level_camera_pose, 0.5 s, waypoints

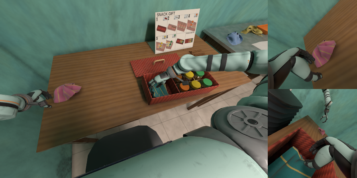R 146 460 293, -15 99 -3, -98 -15 -15, 27, tips 12 20 104, 18 59 106, 3 59 105. L -409 435 175, 0 100 0, 45 0 -89, 40, tips 13 -13 105, 18 -66 106, 4 -65 105. Base. Head -17 52. Camera 543, 3 86 51, 100 -4 0
R537615323485599497402485485027t500500500i500500500m500500500 L398609294500600500545500411040t500500500i500500500m500500500 B500500500 E500500

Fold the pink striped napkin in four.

R537597323485599497402485484027i500500499
